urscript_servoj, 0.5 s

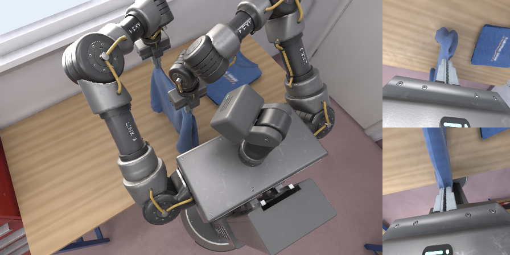R joints 136 -5 -84 112 -69 42 33, 301 56 367, 0 1 -100, 7 -100 -1, 4. L joints 135 2 -121 83 -69 48 -9, 532 73 364, 0 1 -100, 7 -100 -1, 3. Torso joints 715. Base. Camera -32 204 1021, 37 -17 -91, -46 -89 -2
servoj([2.3761, -0.0866, -1.4731, 1.9489, -1.2091, 0.7284, 0.5822]) # right
rq_move(246) # right
servoj([2.3633, 0.0416, -2.1099, 1.4559, -1.2027, 0.8412, -0.1520]) # left
rq_move(249) # left
set_torso([0.715])
set_base([0.000, 0.000, 0.0000])

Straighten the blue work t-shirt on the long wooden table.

servoj([2.3806, -0.0871, -1.4730, 1.9440, -1.2117, 0.7338, 0.5781]) # right
rq_move(255) # right
servoj([2.3689, 0.0380, -2.1165, 1.4519, -1.2001, 0.8493, -0.1547]) # left
rq_move(243) # left
set_base([0.000, 0.000, -0.0002])
